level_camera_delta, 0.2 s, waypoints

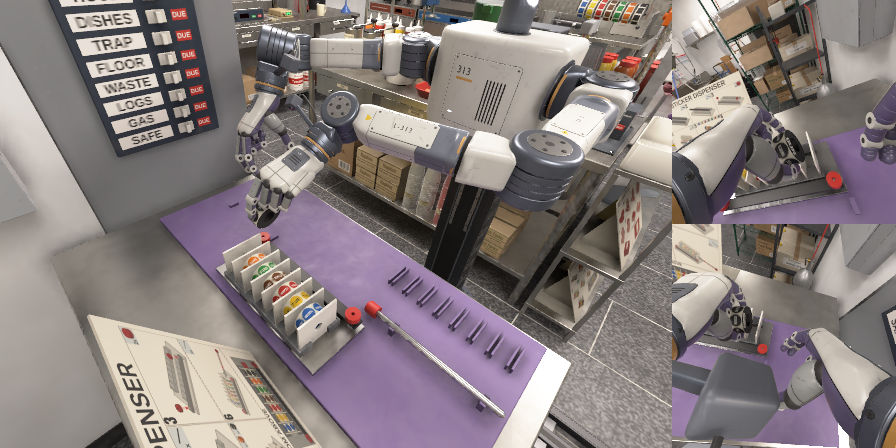R -123 363 628, 35 93 -14, -83 24 -50, 73, tips 15 3 124, 24 91 125, 7 91 125, -10 41 66, -21 39 60. L -120 388 494, -37 93 -3, 57 25 78, 35, tips 15 -12 124, 16 -78 125, 6 -45 62, -10 -42 56, -22 -42 51. Base. Camera 568, 2 65 76, 100 -4 0

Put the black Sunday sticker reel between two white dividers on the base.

R485515535504488517499t500500500i500500500m500501500r500500500l500500500 L476510490490507484484t501487499i501514498m500500500r500501501l500500500 B500500500
